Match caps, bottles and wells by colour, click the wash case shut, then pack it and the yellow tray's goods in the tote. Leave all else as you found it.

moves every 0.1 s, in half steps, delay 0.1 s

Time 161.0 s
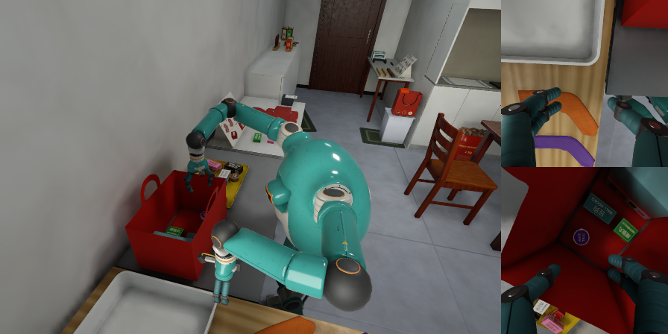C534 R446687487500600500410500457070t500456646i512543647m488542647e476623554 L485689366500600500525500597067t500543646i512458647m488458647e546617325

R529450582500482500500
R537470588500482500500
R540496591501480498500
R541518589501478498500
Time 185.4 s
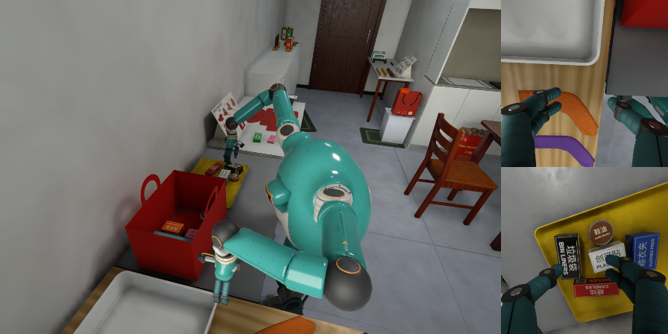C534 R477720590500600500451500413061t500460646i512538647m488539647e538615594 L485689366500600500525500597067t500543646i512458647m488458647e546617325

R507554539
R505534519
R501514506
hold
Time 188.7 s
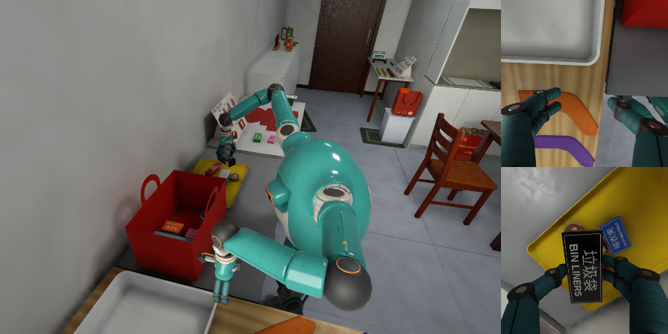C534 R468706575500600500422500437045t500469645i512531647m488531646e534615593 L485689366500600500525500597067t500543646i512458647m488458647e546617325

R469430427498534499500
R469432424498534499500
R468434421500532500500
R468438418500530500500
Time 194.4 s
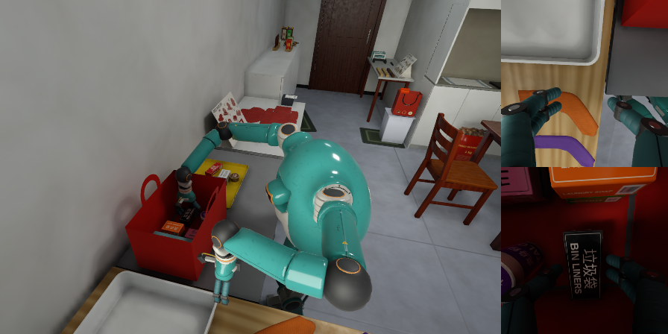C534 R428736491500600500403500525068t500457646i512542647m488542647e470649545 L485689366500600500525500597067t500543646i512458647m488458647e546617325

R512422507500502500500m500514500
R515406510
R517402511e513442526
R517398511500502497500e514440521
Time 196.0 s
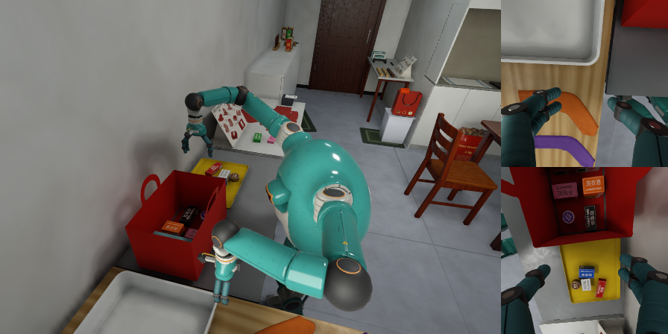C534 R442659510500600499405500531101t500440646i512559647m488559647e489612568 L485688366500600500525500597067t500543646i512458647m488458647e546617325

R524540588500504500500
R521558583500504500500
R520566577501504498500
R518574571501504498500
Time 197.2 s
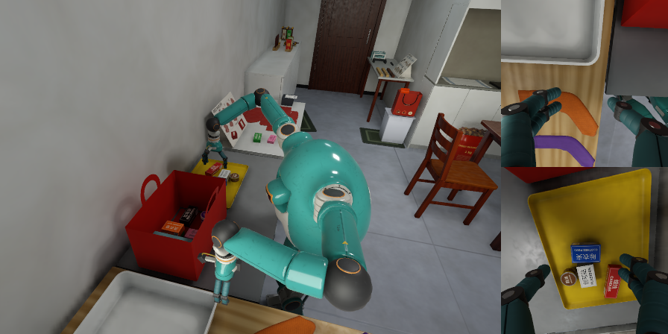C534 R456706553501600500407501538101t500440646i512559647m488559647e516621590 L485689366500600500525500597067t500543646i512458647m488458647e546617325

R513596528
R507582521500502503500
R507568513
R502538507
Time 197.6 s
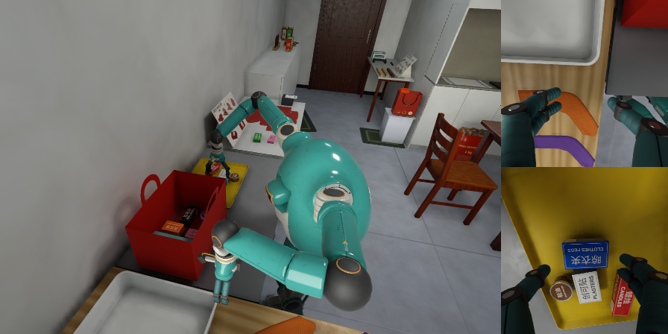C534 R459726559500600500408500538101t500440646i512559647m488559647e513625590 L485689366500600500525500597067t500543646i512458647m488458647e546617325

R500514503500500500500
R500502500
hold
hold
R498510493
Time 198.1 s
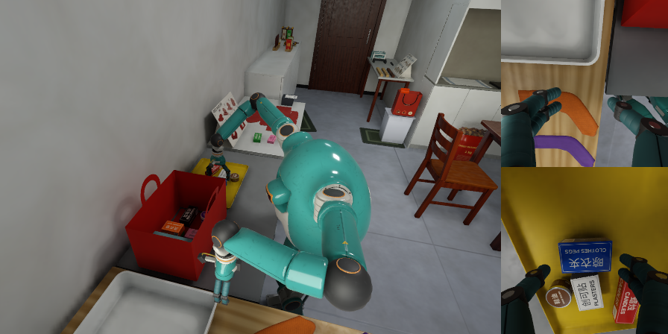C534 R459730560500600500408500538101t500440646i512559647m488559647e512627589 L485689366500600500525500597067t500543646i512458647m488458647e546617325

R494524488
R495536491
R498540496
R498534499
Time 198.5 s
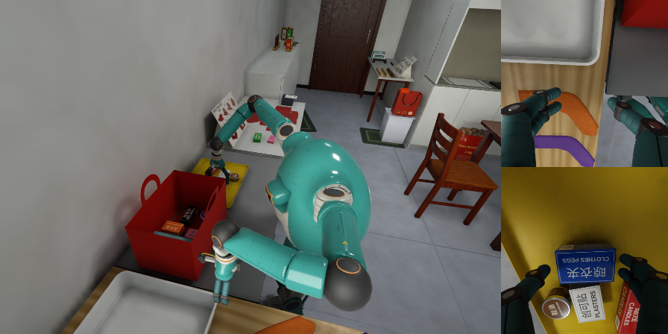C534 R458736558500600500408500538101t500440646i512559647m488559647e509630588 L485689366500600500525500597067t500543646i512458647m488458647e546617325

R500526500
hold
hold
R500500500
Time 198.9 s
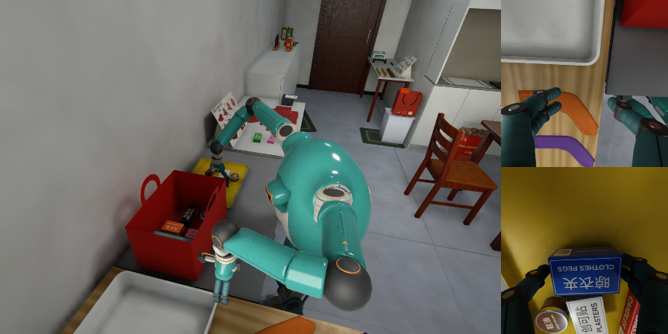C534 R458740558500600500408500538101t500440646i512559647m488559647e506632588 L485689366500600500525500597067t500543646i512458647m488458647e546617325

hold
Rt500506500i500497500m500496500
Rt500507500i500496500
Rt500505500i500496500m500496500
Ri500496500m500496500
Ri500496500m500495500
Rt500501500i500496500
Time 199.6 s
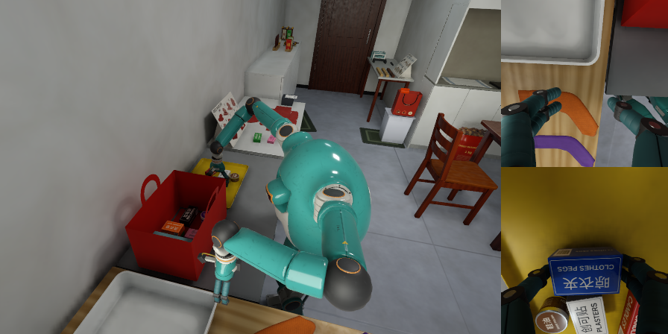C534 R458740558500600500408500538091t500446646i512555647m488554647e506632588 L485689366500600500525500597067t500543646i512458647m488458647e546617325

Rt500502500i500496500m500495500
Rt500503500i500495500m500495500
Rt500503500i500495500m500495500
Rt500499500i500500499m500501500
Rt500503500i500498500m500498500
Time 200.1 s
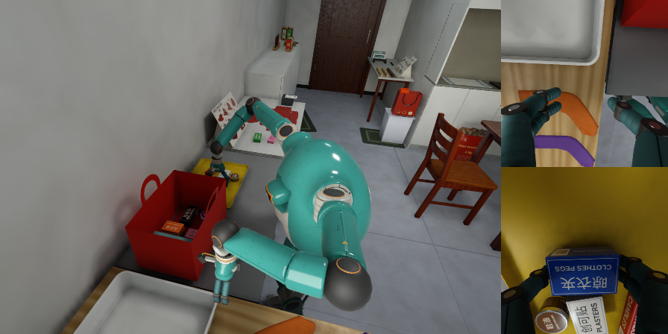C534 R458740558500600500408500538086t500447646i512550646m488550647e506632588 L485689366500600500525500597067t500543646i512458647m488458647e546617325

Rt500508500i500495500m500495500
R500498500t500511500i500492500m500492500
R500488500m500492500
R500472497t500511500i500491500m500490500
R496450489502492501500
R491430480502482501500t500511500
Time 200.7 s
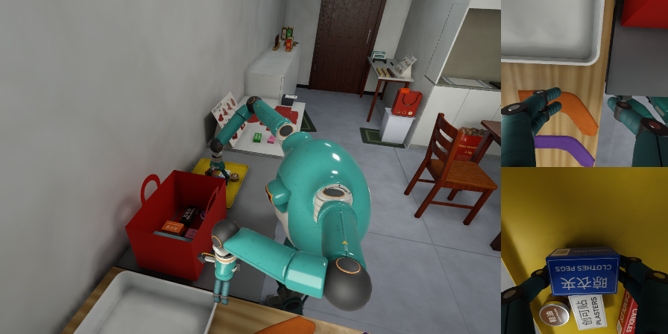C534 R458736557500600500407500538083t500449645i512549646m488548647e508631588 L485689366500600500525500597067t500543646i512458647m488458647e546617325

R487416469500474500500
R483410461498470499500
R482410458501466498500
R481410457501464498500
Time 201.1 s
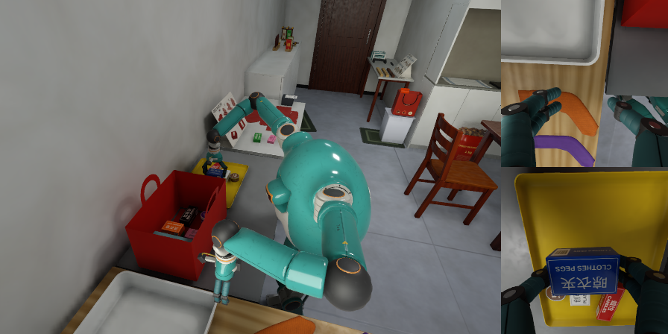C534 R454717550500600500402500518083t500449645i512549646m488548647e510626588 L485688366500600500525500597067t500543646i512458647m488458647e546617325

R479410455500464500500e487478487 Le500502500
R481412454500466500500
R479414450500466500500
R478422447500466500500
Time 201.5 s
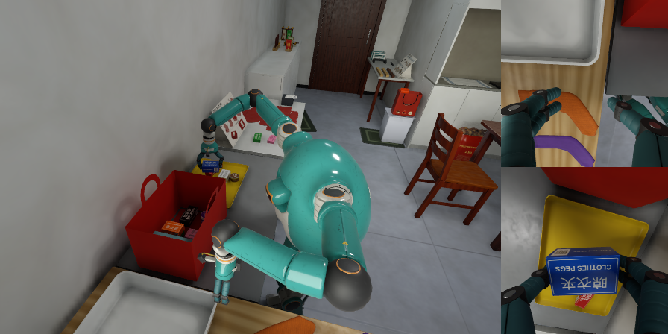C534 R450697540499600500400499490083t500449645i512549646m488548647e508621586 L485688366500600500525500597067t500543646i512458647m488458647e546617324

R473426440500464500500
R470432432500464500500
R466444424500468500500e440486450
R462456416500468500500
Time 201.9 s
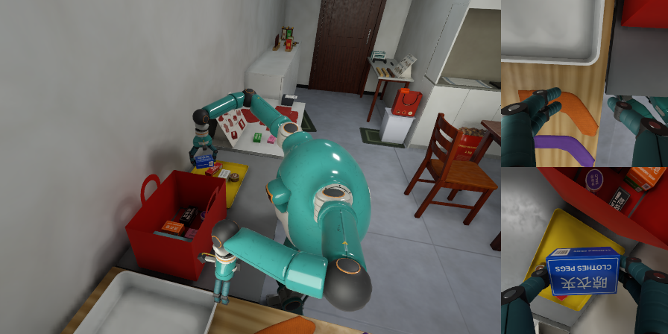C534 R444682526499600500407499464083t500449645i512549646m488548647e499619580 L485689366500600500525500597067t500543646i512458647m488458647e546617324

R460468412500470500500
R459480411500474500500
R458494408500476500500
R458504405500478500500
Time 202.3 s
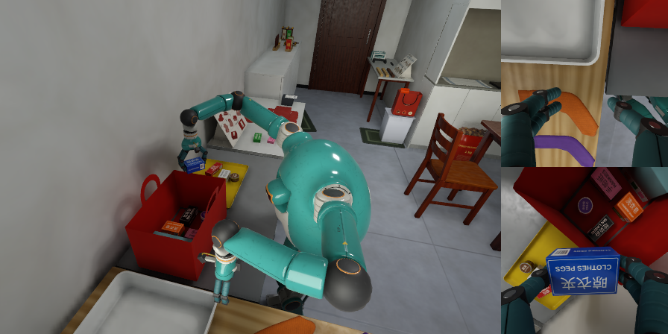C534 R436676509500600500415500447083t500449645i512549646m488548647e485618566 L485688366500600500525500597067t500543646i512458647m488458647e546617324

R458520408500476500500e448510418
R461536415500472500500
R468554431499468502500
R477570451499466502500
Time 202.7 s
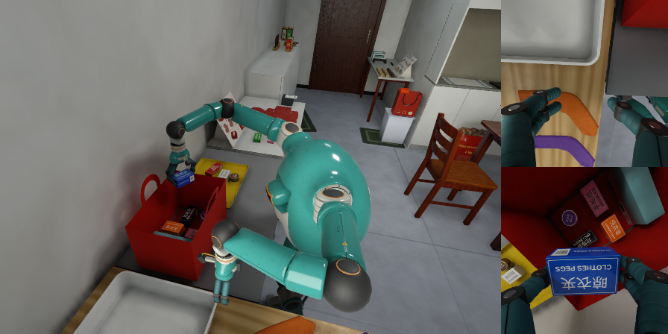C534 R426681486501600500430501429083t500449645i512549646m488548647e473621547 L485689366500600500525500597067t500543646i512458647m488458647e546618324

R487584474499466502500
R497592495499466502500
R504598511500468500500e499542507
R508602519500468500500e501542511
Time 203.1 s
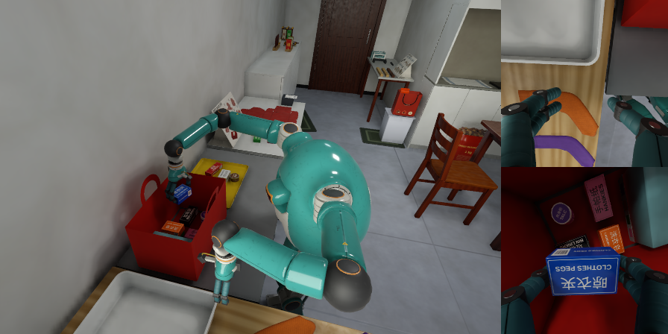C534 R424701482500600500451500413083t500449645i512549646m488548647e469631541 L485689366500600500525500597067t500543646i512458647m488458647e546618324

R509600520499470502500e502546514
R509600520500472500500e503548512
R505580517500480500500
R503560510499488502500
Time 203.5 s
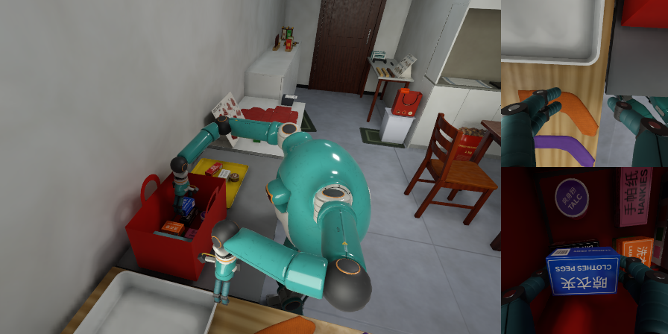C534 R426723486500600500471500404083t500449645i512549646m488548647e469641544 L485689366500600500525500597067t500543646i512458647m488458647e546618324

R503546505500494500500
R502532501
R500514500
R500504500
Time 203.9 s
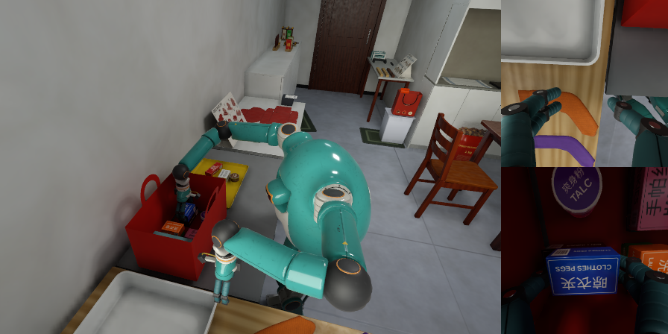C534 R426731487500600500475500403083t500449645i512549646m488548647e469647543 L485688366500600500525500597067t500543646i512458647m488458647e546617324

hold
hold
Rt500509500i500492500m500492500
Rt500504500i500497500m500497500
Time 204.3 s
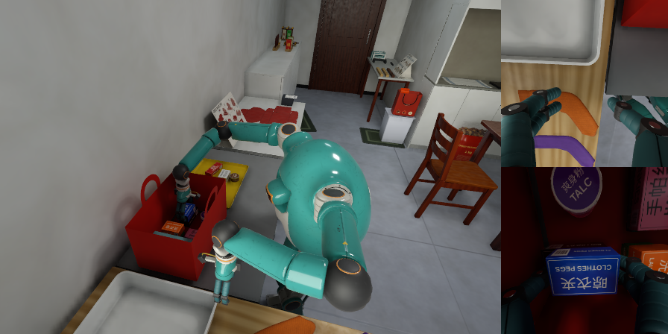C534 R426731487500600500475500403084t500448645i512549646m488549647e469647543 L485689366500600500525500597067t500543646i512458647m488458647e546617324

Rt500499500i500501500m500501500
R500500500t500498500i500502500m500502500
Rt500497500i500503500m500503500
Rt500496500i500504500m500504500
Rt500495500i500506500m500506500
Rt500497500
Rt500499500
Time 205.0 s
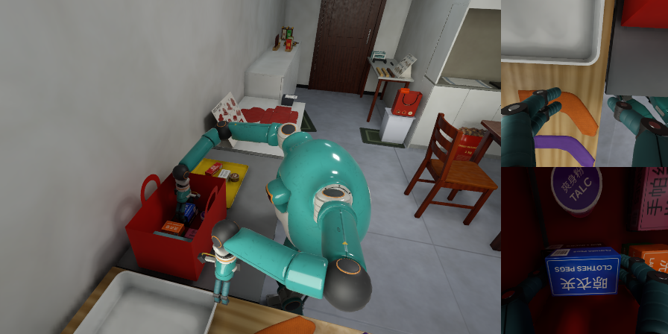C534 R426732487500600500475500403095t500443645i512555646m488554647e469647543 L485689366500600500525500597067t500543646i512458647m488458647e546617324

Ri500501500
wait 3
R500486500m500501500
R500470500
R498444496
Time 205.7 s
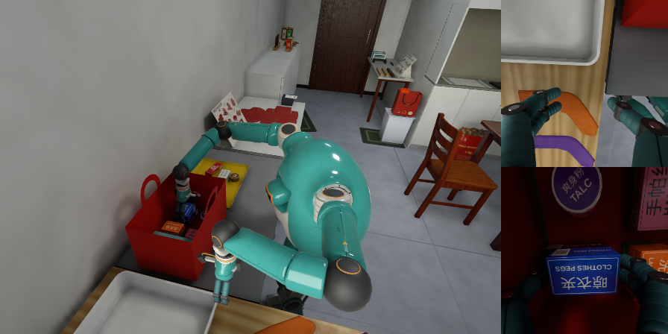C534 R426731487500600500475500403097t500442645i512556646m488556647e469646543 L485689366500600500525500597067t500543646i512458647m488458647e546617324

R497424490
R494406485e498448496
R494400482e497446490
R492394481e500448487
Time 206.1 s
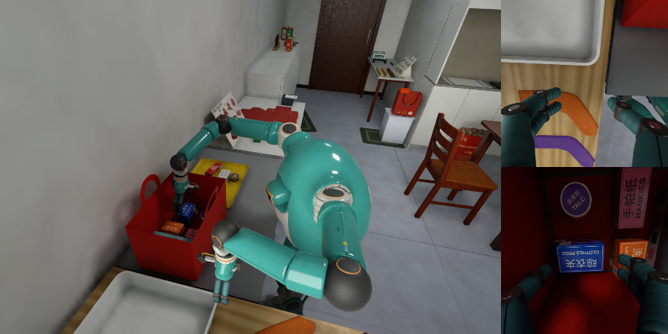C534 R426715485500600500475500403097t500442645i512556646m488557647e469638544 L485689366500600500525500597067t500543646i512458647m488458647e546617324

R494394485500500500500
R502396501
R513408523
R526422551500498500500
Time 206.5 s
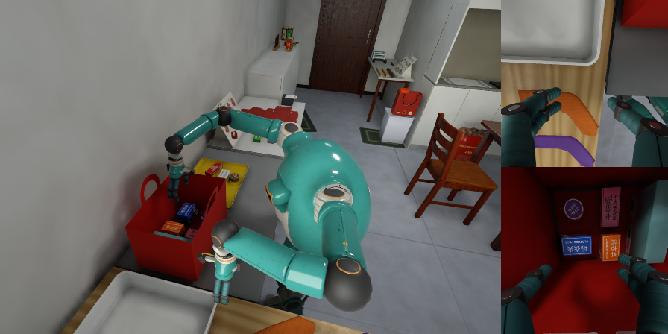C534 R425691483500600500475500403097t500442645i512556646m488557647e470627543 L485689366500600500525500597067t500543646i512458647m488458647e546617324

R535442574
R541464586e547472579
R545478595
R545490597
